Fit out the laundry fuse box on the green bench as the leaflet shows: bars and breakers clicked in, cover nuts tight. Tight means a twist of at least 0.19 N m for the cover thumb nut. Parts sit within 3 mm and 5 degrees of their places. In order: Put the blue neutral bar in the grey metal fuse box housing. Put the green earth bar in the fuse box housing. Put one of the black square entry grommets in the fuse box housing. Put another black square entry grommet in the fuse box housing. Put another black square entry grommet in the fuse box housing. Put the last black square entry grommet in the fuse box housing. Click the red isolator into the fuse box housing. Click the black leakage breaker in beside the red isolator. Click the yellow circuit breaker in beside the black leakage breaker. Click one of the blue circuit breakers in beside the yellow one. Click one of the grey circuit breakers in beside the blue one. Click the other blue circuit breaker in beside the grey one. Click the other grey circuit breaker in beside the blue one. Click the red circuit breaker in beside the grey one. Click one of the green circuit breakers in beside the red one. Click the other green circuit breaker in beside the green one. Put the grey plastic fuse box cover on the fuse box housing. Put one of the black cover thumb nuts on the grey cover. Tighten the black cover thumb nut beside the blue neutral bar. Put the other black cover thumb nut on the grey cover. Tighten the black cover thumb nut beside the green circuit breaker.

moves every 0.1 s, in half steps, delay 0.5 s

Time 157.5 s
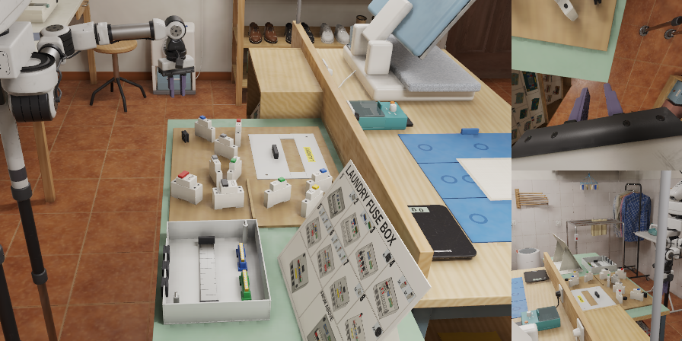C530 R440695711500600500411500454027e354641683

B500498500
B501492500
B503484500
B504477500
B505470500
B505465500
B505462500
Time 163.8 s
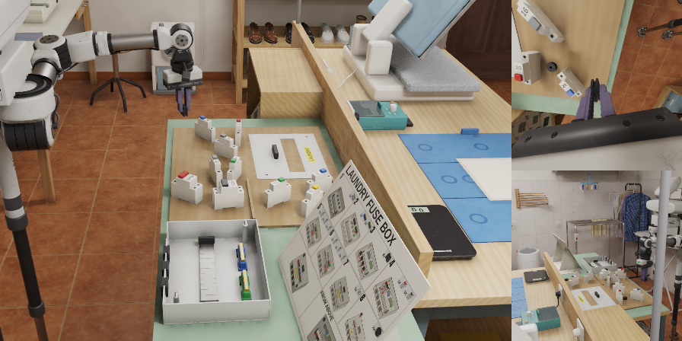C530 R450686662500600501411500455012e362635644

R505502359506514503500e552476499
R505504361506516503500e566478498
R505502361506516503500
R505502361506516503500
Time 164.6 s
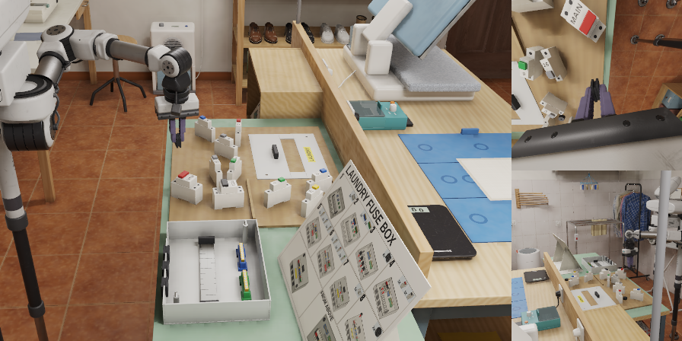C530 R452686606497599510405500469012e376627643

R505502361504512502500e638482427
R505500361502508500500e641514421
R505504363502506500500e632518411
R505524379
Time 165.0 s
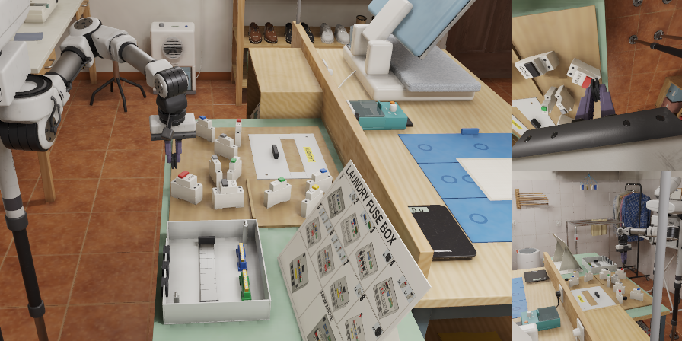C530 R453686577497599516402500480012e401620636

R505544401500504500500
R504556437
R501558470
R501538492
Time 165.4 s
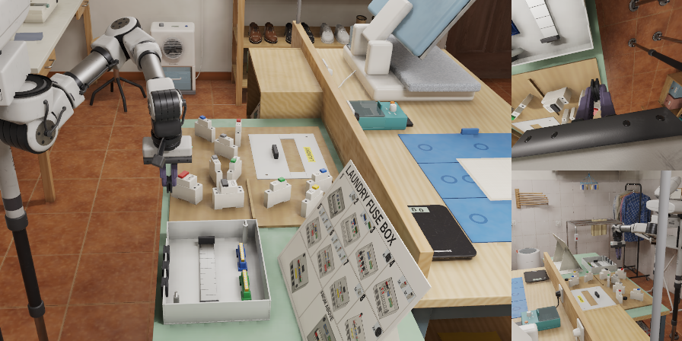C530 R453686548498598520401500488012e430619619

R500516498
hold
hold
hold
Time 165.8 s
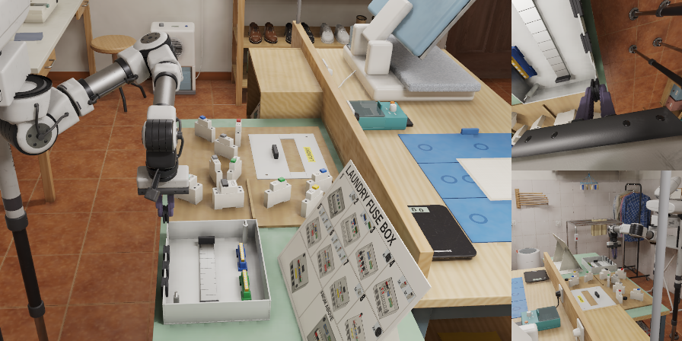C530 R454695530498598521401500490012e443623606

hold
hold
R502504498
R503510494500502502500
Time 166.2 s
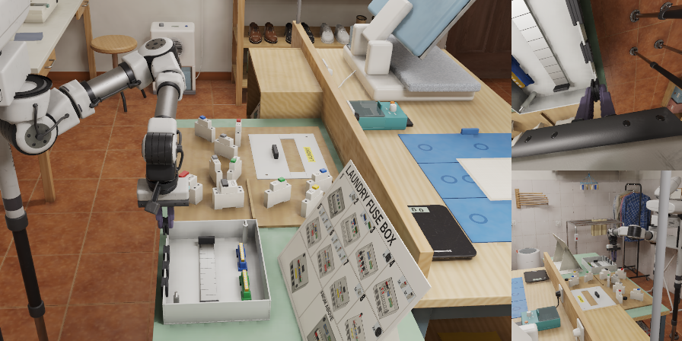C530 R454699530498598521401500490012e444624606

R503514494
R502514498
R500510498
R500506496498500500500
R500504496488500499500
R500506500478500496500
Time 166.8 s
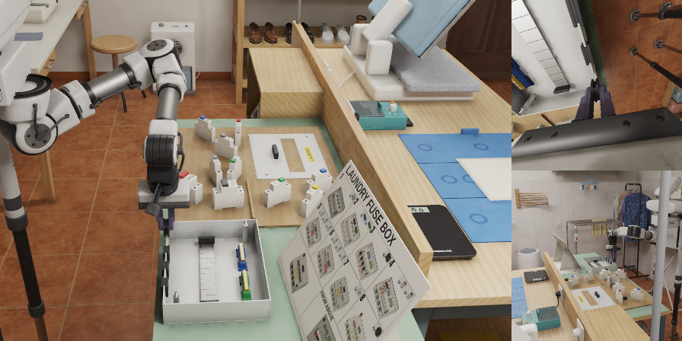C530 R455700529497598521400499491012e445625605

R500508502472500497500
R500510504474500496500
R500506502484500497500
hold
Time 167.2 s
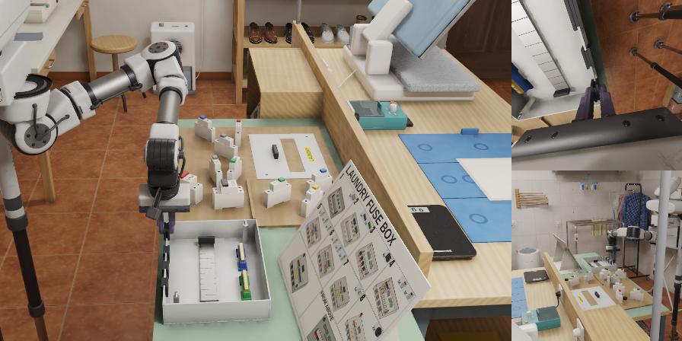C530 R455702529497598518400499491012e444626606

R500500500
hold
hold
hold
